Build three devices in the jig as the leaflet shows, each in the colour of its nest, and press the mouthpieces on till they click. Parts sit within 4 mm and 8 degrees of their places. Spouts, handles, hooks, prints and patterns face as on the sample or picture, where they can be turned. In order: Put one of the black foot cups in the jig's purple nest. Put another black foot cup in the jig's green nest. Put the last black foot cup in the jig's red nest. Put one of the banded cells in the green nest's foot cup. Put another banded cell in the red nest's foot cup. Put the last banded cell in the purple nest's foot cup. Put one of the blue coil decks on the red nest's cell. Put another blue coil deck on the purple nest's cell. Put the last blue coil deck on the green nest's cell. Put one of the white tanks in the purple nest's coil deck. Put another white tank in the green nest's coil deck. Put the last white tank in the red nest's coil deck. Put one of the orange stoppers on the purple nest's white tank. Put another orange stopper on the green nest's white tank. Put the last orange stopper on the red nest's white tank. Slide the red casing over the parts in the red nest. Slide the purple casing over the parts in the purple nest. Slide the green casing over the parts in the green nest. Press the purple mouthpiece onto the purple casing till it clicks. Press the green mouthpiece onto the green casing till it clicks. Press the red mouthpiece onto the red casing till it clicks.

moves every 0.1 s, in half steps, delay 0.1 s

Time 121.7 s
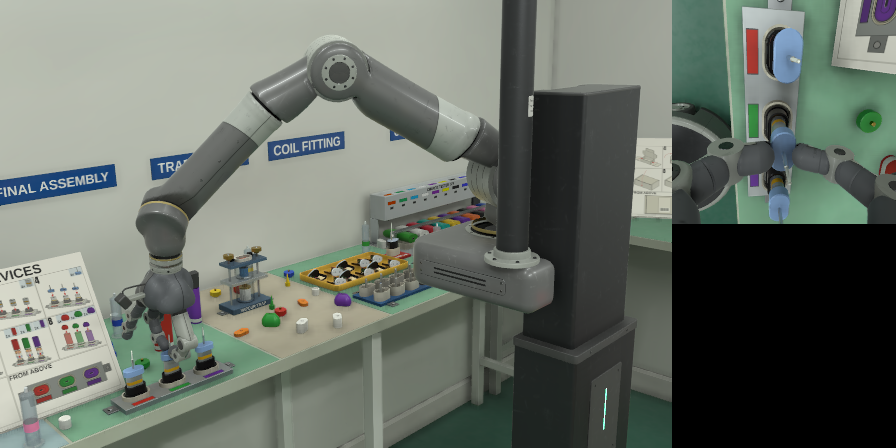C513 R413637571492599511433487573013t500480658i530610668m500517661r470609668e495507569

R500510500
hold
Ri500499500
Ri500498501r500498501
Ri500498501
Rt500501499i500500501m500498499r500499500
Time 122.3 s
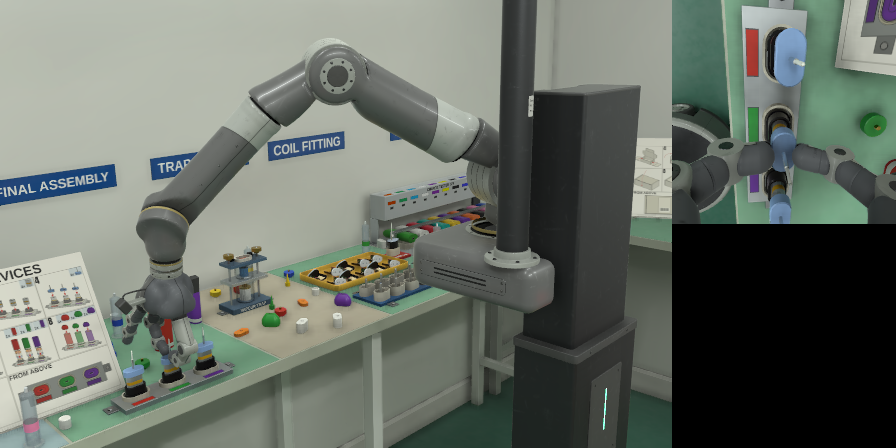C513 R413639571492599511432487573013t500480658i530609669m500517661r470609669e495508568

Rt500500499i500501500m500499500r500502499
Rt500498500m500502500r500502499
Rt500497500m500503500
Rt500495500m500505500
Ri500504497m500506500r500504497
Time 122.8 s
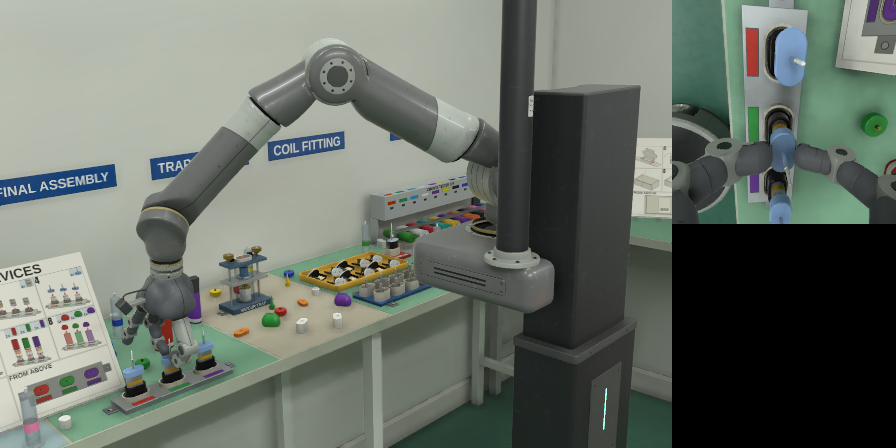C513 R413639571492599511432487573018t500477657i530609669m500519661r470610668e495508568

Rt500497500i500510493r500509494
Ri500512491r500511492
Rt500499501i500510492r500509493
Ri500506495m500500499r500505495
Rr500505496
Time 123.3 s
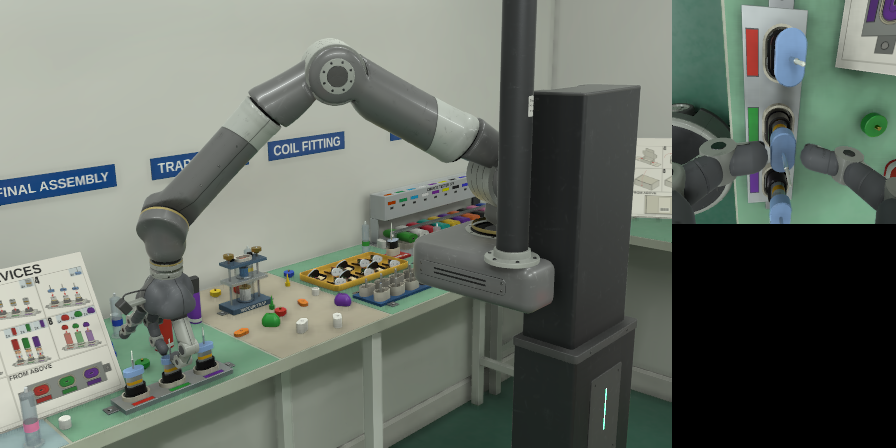C513 R413639571492599511432487573026t500474658i530621660m500524661r470620661e495508568

Ri500503497
R502486501r500503497
R502464501r500504496
R505442504500498500500
R512426511500494500500
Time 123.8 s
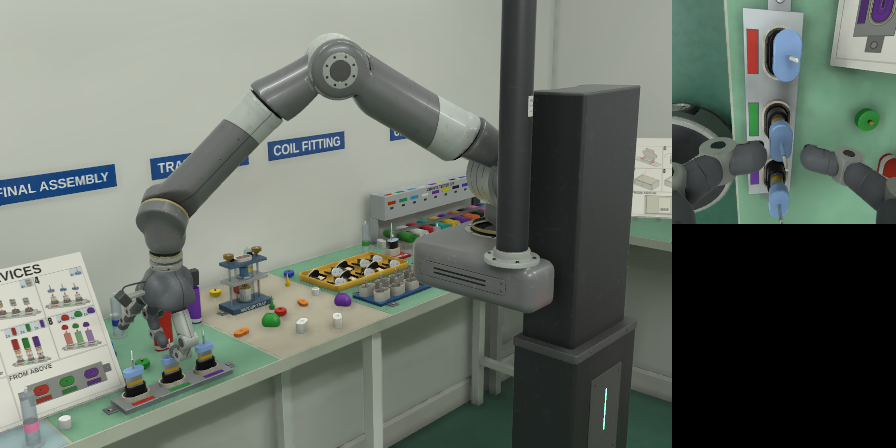C513 R413634571492599511432487572026t500474658i530624657m500523660r470620661e496506569

R530432530498490499500
R558458553500484497500
R572482567500482497500
R577496570498482499500
R577504570498480499500
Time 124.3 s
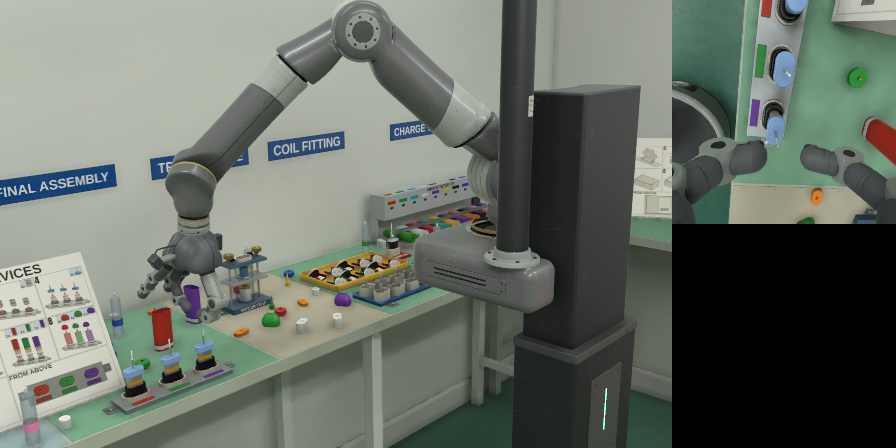C513 R428622585491599509422487562026t500474658i530624657m500523660r470621660e509488579

R577508570498480496500
R577512570498482496500
R577514570500482497500
R576514569500480497500
R576516569498480496500
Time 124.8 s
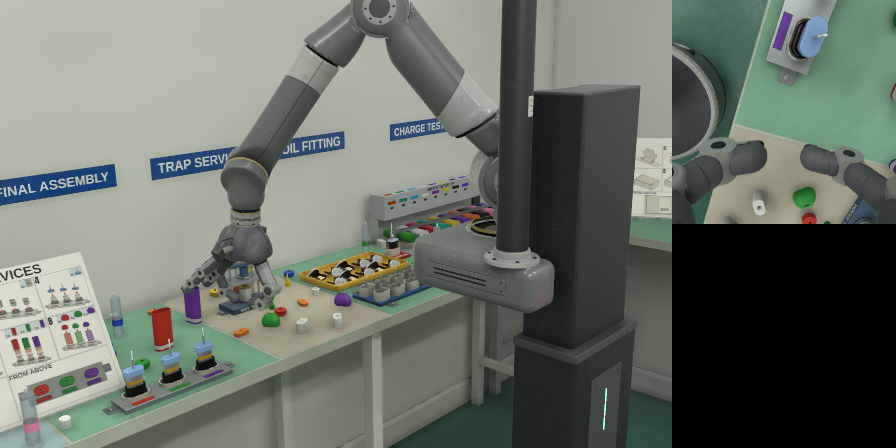C513 R449625604491599506412489546026t500474658i530624657m500523660r470621660e518480592

R576518569498482496500
R577518570500482497500
R576516569498482499500
R576518569498482499500
R574520571500482497500
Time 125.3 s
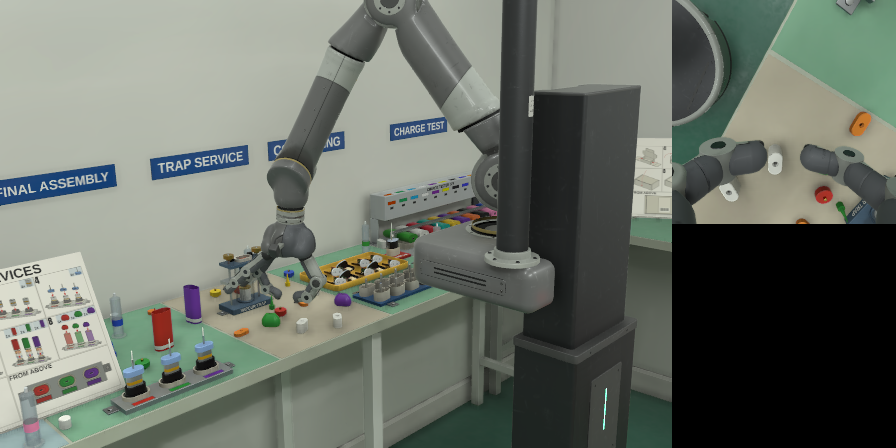C513 R468630621492600503405491531026t500474658i530624657m500523660r470621660e525478604

R576522569500480497500
R574526568500482497500
R572528567500482497500
R559532554500484497500
R540538537500490497500
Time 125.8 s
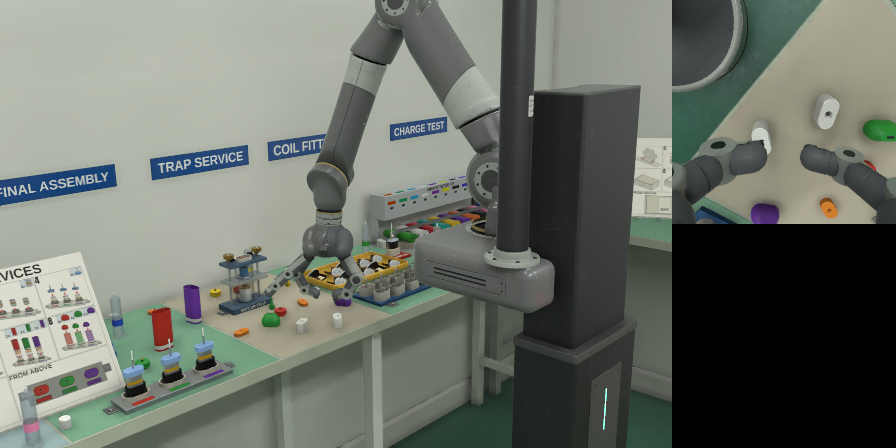C513 R490638641493600501401493512026t500474658i530624657m500523660r470621660e532479623

R520532520500494497500
hold
R502502501502500501500
hold
hold
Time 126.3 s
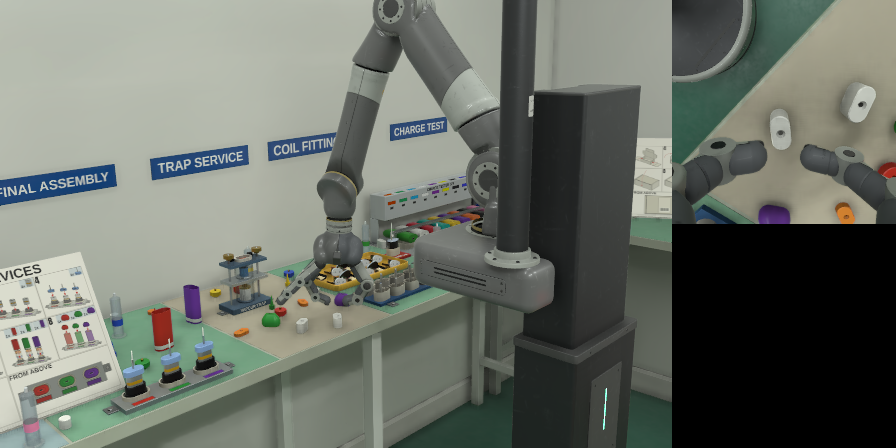C513 R492642644494600501401494509026t500474658i530624657m500523660r470621660e531482626

hold
R498516499
R498532499
R500536500
R500528500500498500500
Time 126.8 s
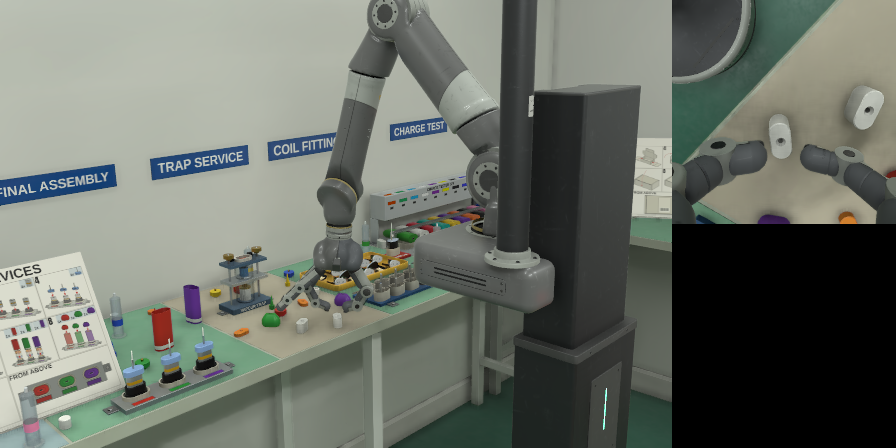C513 R492647644494600501401494509026t500474658i530624657m500523660r470621660e527485628

R500516500
R500506500500500500500
hold
hold
Rt500505500m500495500r500504496
hold
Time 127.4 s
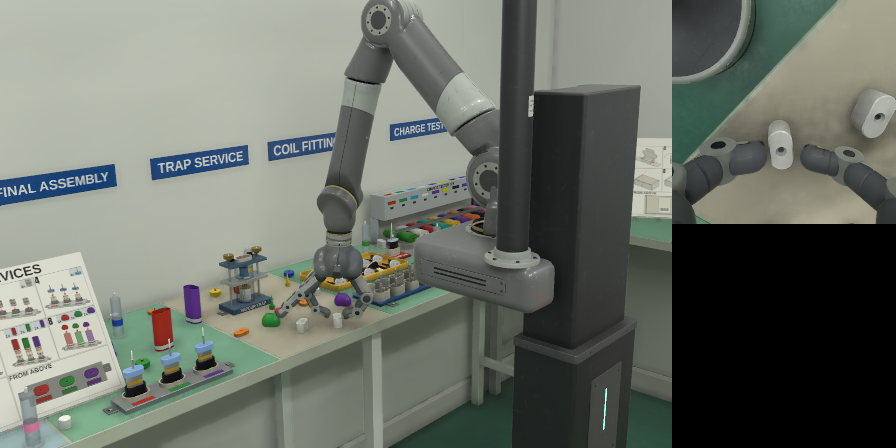C513 R492649644494600501401494508026t500474658i530624657m500523660r470621660e525487629

Rt500505500m500495500
Rt500504500m500495500r500504496
Rt500503500m500496500
Rt500503500
Rt500500499m500498499
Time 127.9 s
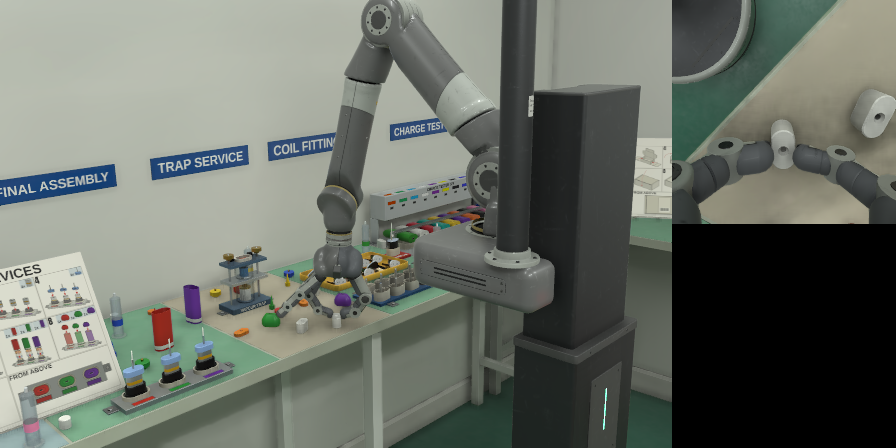C513 R492649644494600501401494508013t500480658i530624657m500517660r470620661e525487629

Rt500502498i500495504m500494497r500502498
Rt500504496i500493506m500490494r500498502
Rt500505497i500493506r500495504
R500490500t500507496i500492506m500488494r500494505
R498474499500502500500i500492506r500493505
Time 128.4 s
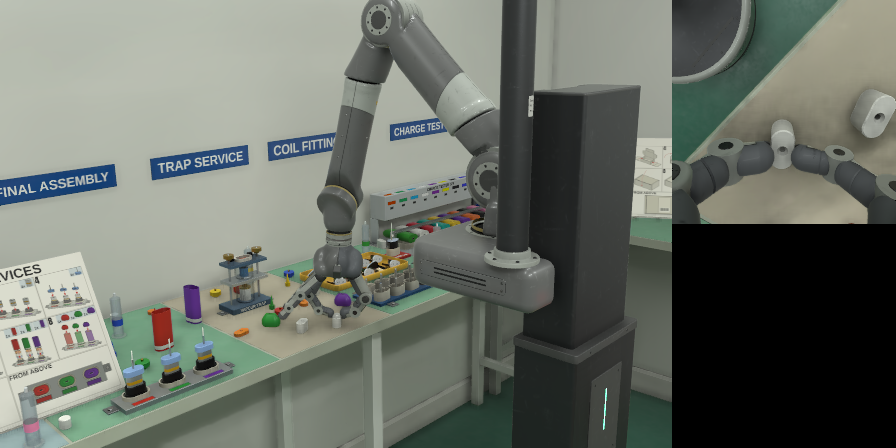C513 R492649644494600501401494508013t500480658i530619662m500516659r470617664e525487629

R488460486500506500500i500492506r500494504
R467454468500514500500i500492505r500496503
R448456453500518500500i500492505
R436460442498520499500i500492505r500502499
R431462438498522499500i500492505
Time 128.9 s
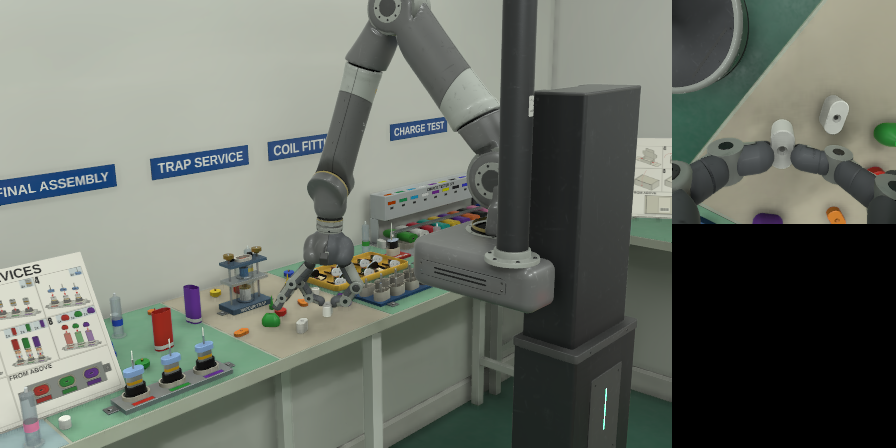C513 R483638636494600501402494519012t500480658i530606671m500516660r470608671e527480616

R430466437500524500500
R428468436500522500500
R429470434500522500500
R428470436500522500500
R429470434500522500500
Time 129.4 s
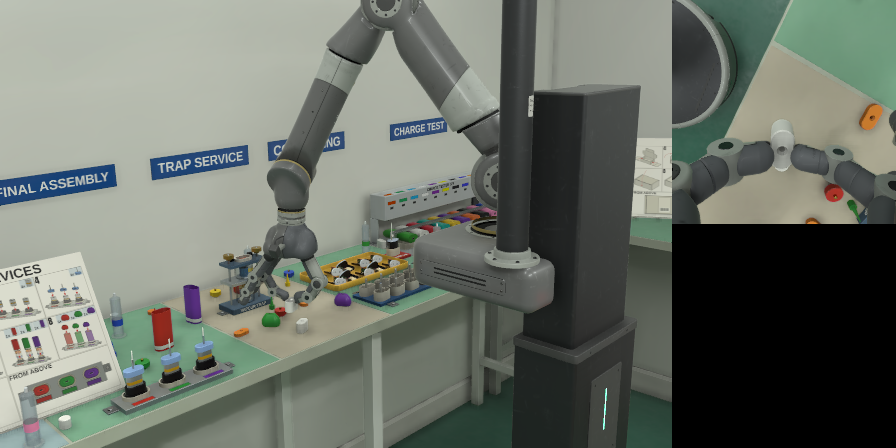C513 R464629618495600502409494541012t500480658i530599675m500516660r470608670e522479601

R428472436500522500500
R426474435499522502500
R428474436499522502500
R429476434502522501500
R426478435502522501500
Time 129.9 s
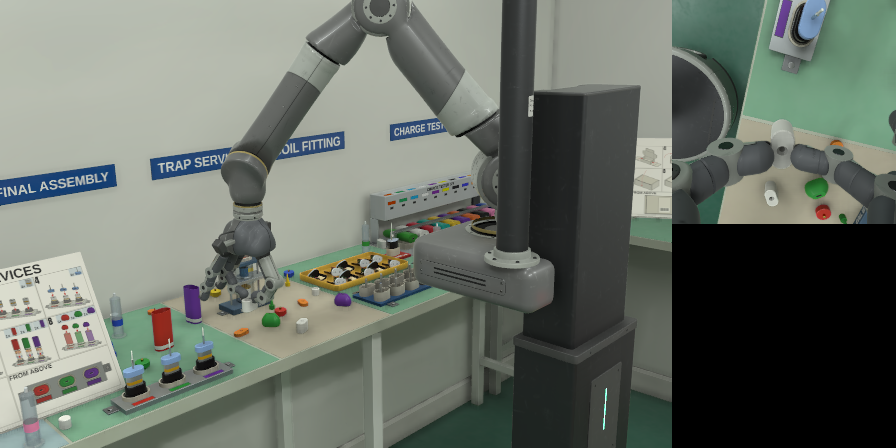C513 R444621600495600503420494559012t500480658i530599675m500516660r470608670e515482589

R428484436500522500500
R441494446499518502500
R457510460499514502500
R475516476
R489510492500502500500
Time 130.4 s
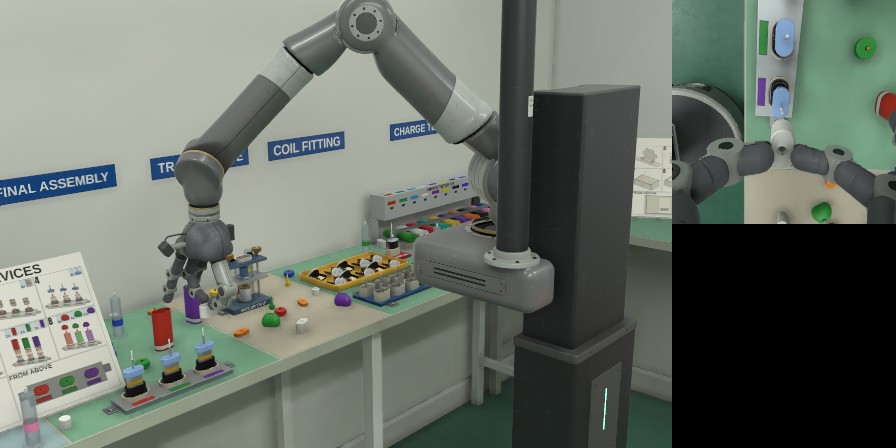C513 R428620586496600504431494572012t500480658i530599675m500516660r470608670e507490581

hold
hold
R502500501499500502500
hold
hold
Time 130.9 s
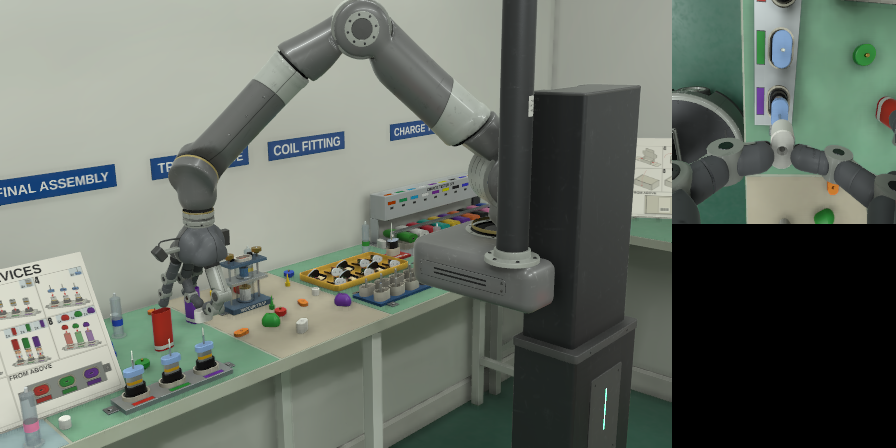C513 R427621585496600504432494573012t500480658i530599675m500516660r470608670e507490581

R498500496498500499500
R495504494
R495510496500500497500
R500512500
R499512502
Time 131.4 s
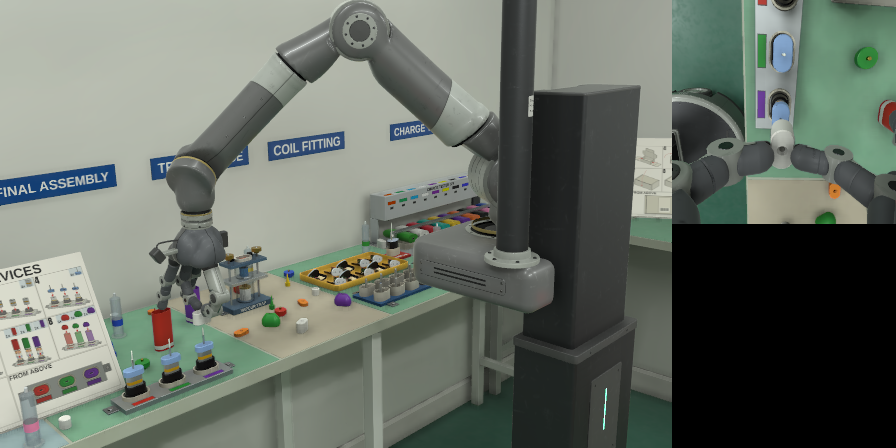C513 R427622585498600503432496573012t500480658i530599675m500516660r470608670e506492581

R500512500
R500514500
R500514500
R502520501
R502526501
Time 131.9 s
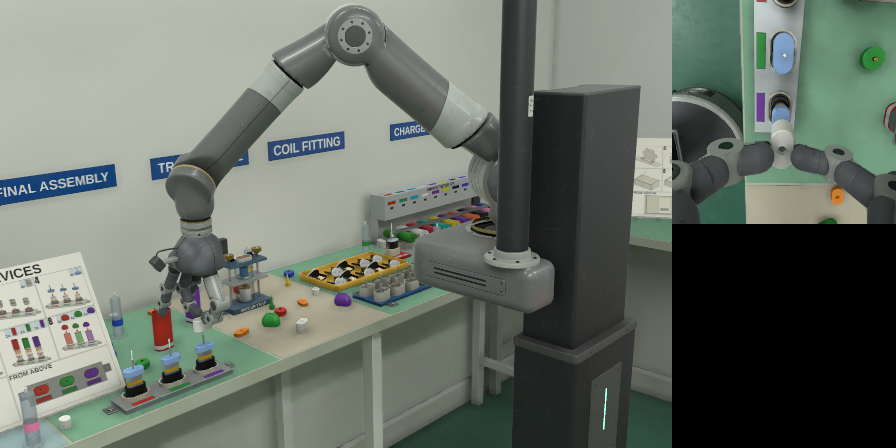C513 R427626585497600503432496573012t500480658i530599675m500516660r470608670e504494581

R500528500
R500524500
R502520501
R502516501
R500516500
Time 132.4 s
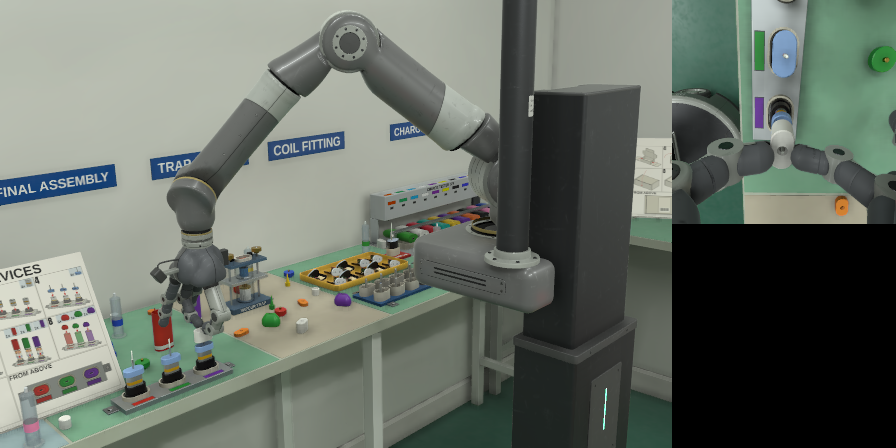C513 R427631585497600503432496573012t500480658i530599675m500516660r470608670e502496581

R500516500
R502514501
R502514501
hold
hold
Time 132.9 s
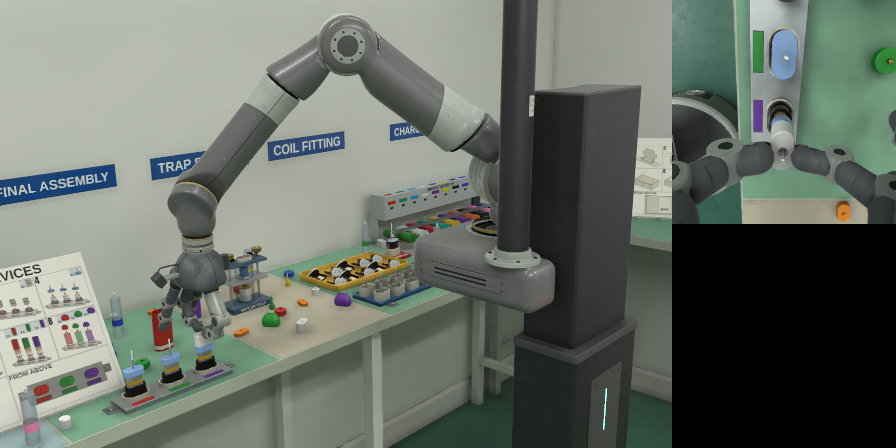C513 R426633585497600503432496573013t500480657i530599675m500516659r470608670e501497581

R502508501
R502504501
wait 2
Rt500503499m500494498
R502504501t500500499m500499500
Rt500498500m500501500
Rt500497500m500503500
Rt500496500m500505500
Rt500495500i500507496m500507500r500505497
Rt500497501i500514491m500505501r500509494
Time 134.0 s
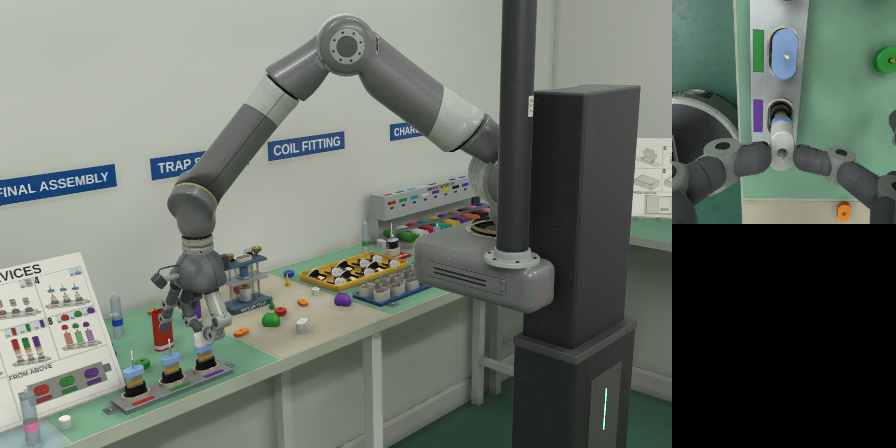C513 R427634585497600503432496573019t500477657i530599675m500519659r470608670e501497581

Ri500515491r500507495
Ri500515490r500506495
Ri500513490r500508493
Ri500508493r500505496
Rr500510491
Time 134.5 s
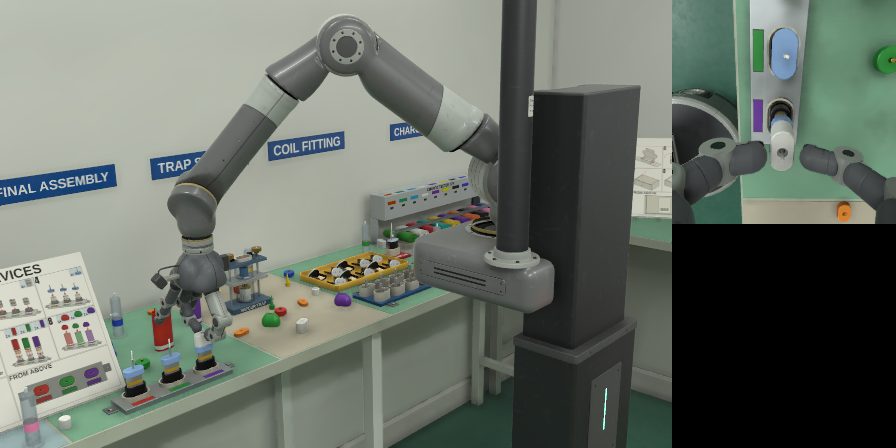C513 R427634585497600503432496573025t500474658i530619662m500523660r470616664e501497581

R500488500i500505496
R502466501r500505496
R515456516500496500500r500505496
R538464543500490500500
R557482568500488500500r500501499
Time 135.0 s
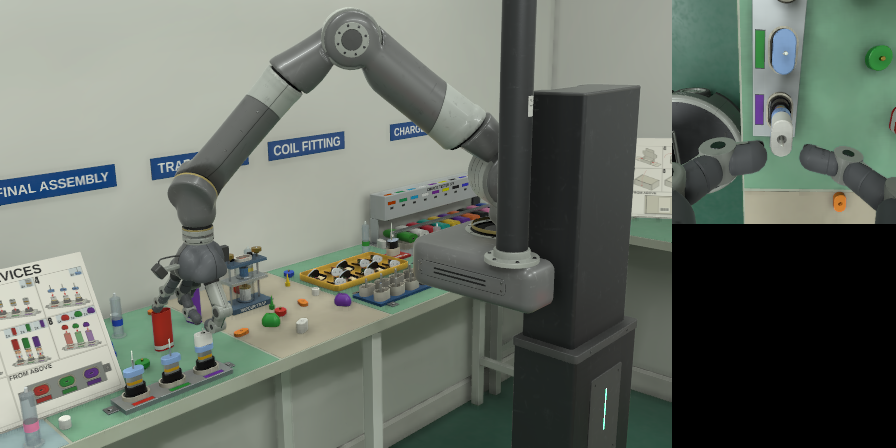C513 R429627587497600503430495571025t500474658i530624658m500523660r470624658e506491583

R567498578500486500500r500501499
R570510577500484500500
R568514579500484500500
R570516580500486500500
R568518579500486500500
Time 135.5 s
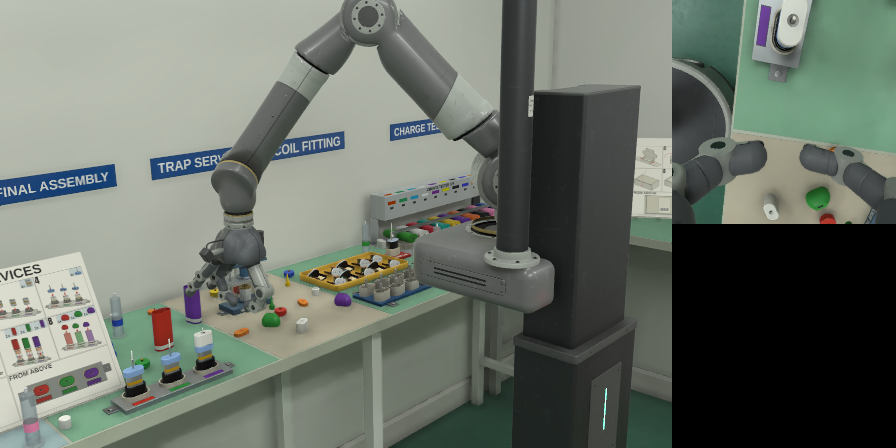C513 R447628608496600503421495560025t500474658i530625657m500523660r470623658e515484596

R567520578500484500500
R567522578501484498500
R567526578501486498500
R565530574502486501500
R553536562502488501500
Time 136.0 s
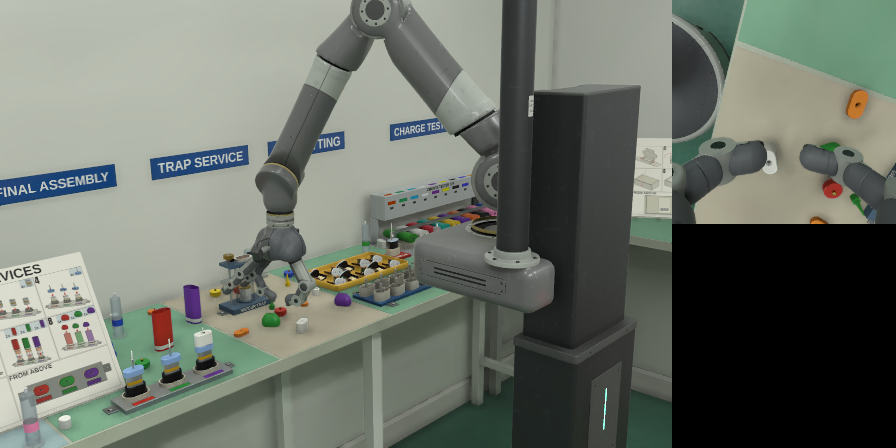C513 R465634630495600503413494548025t500474658i530625657m500523660r470623658e520482611

R536540539500492500500
R517534520500496500500
R507516508500498500500
R502502501
hold
